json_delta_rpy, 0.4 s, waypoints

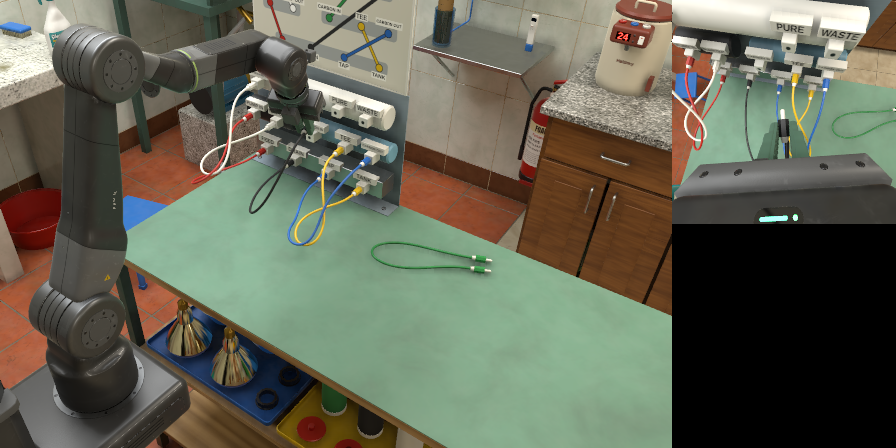R 666 -17 296, 46 14 -87, 29 -96 0, 15. Base. Camera -306 -812 979, 65 47 -60, 60 -80 2

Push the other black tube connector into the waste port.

{"arm": {"position": {"x": 70.8, "y": -55.0, "z": -18.6}, "rotation": {"roll": 0.2, "pitch": -1.4, "yaw": -15.2}, "grip": 0.00}}
